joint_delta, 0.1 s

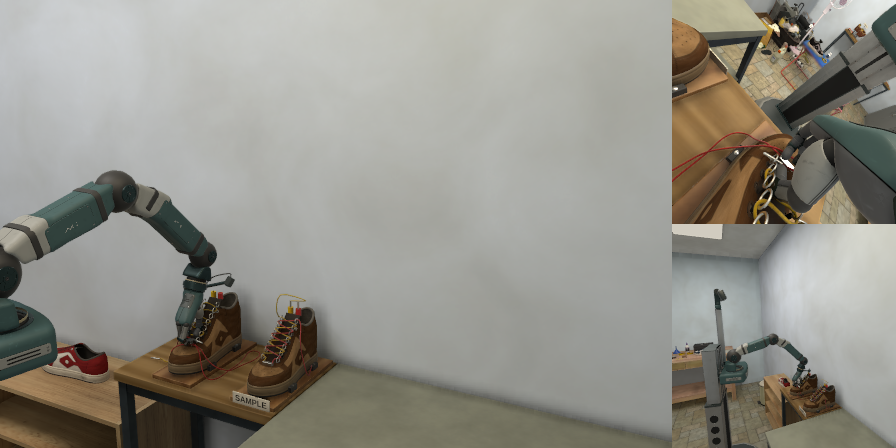R joints -7 65 70 69 171, 594 60 90, 20 12 -97, -94 -25 -22, 4, tips 18 33 107, 18 61 108, 6 44 74. Torso joints 750. Camera -510 -1370 876, 74 62 -25, 64 -77 0

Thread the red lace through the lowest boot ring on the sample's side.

R508464544474500501t500500500i500499500m500500500
